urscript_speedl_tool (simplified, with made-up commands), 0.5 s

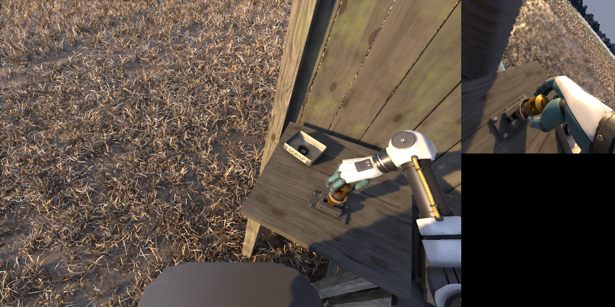R 363 601 328, 0 100 1, -100 0 6, 45, tips 15 17 124, 24 77 126, 6 76 125, -10 40 66, -22 39 60. Base. Camera 737, 0 78 62, 100 0 0

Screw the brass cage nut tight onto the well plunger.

speedl(in_tool([0.000, -0.001, 0.001, 0.00, 0.00, 0.01]), a=5)
rq_move(163)
set_thumb([0.000, 0.010, 0.000])
set_index([0.000, -0.012, 0.000])
set_middle([0.000, -0.010, -0.001])
set_ring([0.000, 0.000, 0.000])
set_little([0.000, 0.000, 0.000])
set_base([0.000, 0.000, 0.000])
